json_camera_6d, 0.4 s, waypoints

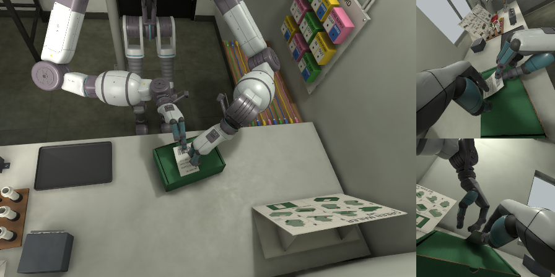R -97 23 981, 24 96 14, 19 9 -98, 0, tips 22 50 153, 25 66 155, 9 56 78. L -26 61 974, -16 49 85, 76 -49 43, 26, tips 22 -35 153, 30 -82 155, 6 -81 155. Base. Camera 1005, 16 -49 -86
{"right": {"position": [-0.097, 0.023, 0.981], "rotation": [0.951, -0.264, 0.159, 0.189, 0.092, -0.978], "gripper": 0.000, "thumb": [0.022, 0.050, 0.153], "index": [0.025, 0.066, 0.155], "middle": [0.009, 0.056, 0.078]}, "left": {"position": [-0.026, 0.061, 0.974], "rotation": [-0.628, -0.719, 0.297, 0.761, -0.489, 0.425], "gripper": 0.026, "thumb": [0.022, -0.035, 0.153], "index": [0.030, -0.082, 0.155], "middle": [0.006, -0.081, 0.155]}, "base": [0.000, 0.000, 0.000]}

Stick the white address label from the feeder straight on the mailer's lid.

{"right": {"position": [-0.107, 0.023, 1.007], "rotation": [0.953, -0.259, 0.158, 0.193, 0.117, -0.974], "gripper": 0.000, "thumb": [0.024, 0.057, 0.150], "index": [0.026, 0.059, 0.152], "middle": [0.009, 0.056, 0.078]}, "left": {"position": [-0.077, 0.095, 0.980], "rotation": [-0.494, -0.792, 0.359, 0.853, -0.363, 0.375], "gripper": 0.026, "thumb": [0.021, -0.035, 0.153], "index": [0.030, -0.082, 0.155], "middle": [0.005, -0.081, 0.155]}, "base": [0.000, 0.000, 0.000]}
